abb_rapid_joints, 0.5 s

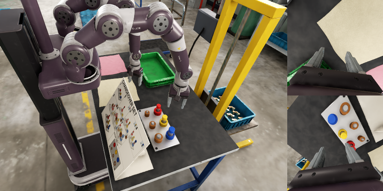R joints 14 52 22 81 -1 25 -74, 483 -300 980, 0 -1 -100, -87 50 -1, 63. L joints -20 61 29 86 11 3 49, 392 66 873, 0 -1 -100, -65 76 -1, 68. Torso joints 901. Base. Camera 48 -795 1660, 31 64 -70, 92 -39 5
T_ROB_R: MoveAbsJ [14.5,51.6,21.7,81.4,-1.1,25.0,-73.7], vmax, fine, tool0;
T_ROB_R: g_MoveTo 62.9;
T_ROB_L: MoveAbsJ [-19.8,61.3,28.8,86.2,10.9,3.3,49.5], vmax, fine, tool0;
T_ROB_L: g_MoveTo 67.8;
Set_torso [900.8];
Set_base [0.0,0.0,0.0];

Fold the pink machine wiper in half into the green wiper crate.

T_ROB_R: MoveAbsJ [14.6,52.1,21.4,80.8,-1.0,25.3,-74.0], vmax, fine, tool0;
T_ROB_L: MoveAbsJ [-19.9,61.8,28.1,86.2,10.2,3.6,50.3], vmax, fine, tool0;
Set_base [-73.0,116.8,2.5];
